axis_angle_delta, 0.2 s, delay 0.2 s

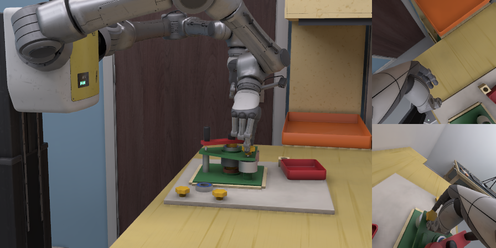R 597 -64 114, 0 -2 -100, -13 -99 2, 15, tips 15 28 134, 16 72 135, 7 47 79, -11 44 70. L 545 291 188, 0 -71 -70, 0 -70 71, 34, tips 15 -26 134, 26 -76 136, 7 -75 135, -11 -43 72. Base. Camera 675 -1395 411, -18 97 -18, 98 18 0

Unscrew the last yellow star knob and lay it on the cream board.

right position: 0.0 0.0 0.3; rotation: 0.00 -0.01 1.00 33.0; gripper: 0.0; thumb: 0.1 1.4 -0.3; index: 0.2 -1.1 -0.3; middle: 0.0 0.0 -0.6; ring: 0.0 0.0 -0.5
left position: 0.0 0.0 0.0; gripper: 3.4; thumb: 0.0 0.0 0.0; index: 0.0 0.1 0.1; middle: 0.0 0.0 0.0; ring: -0.1 0.0 0.0
base: 0.0 0.0 0.0
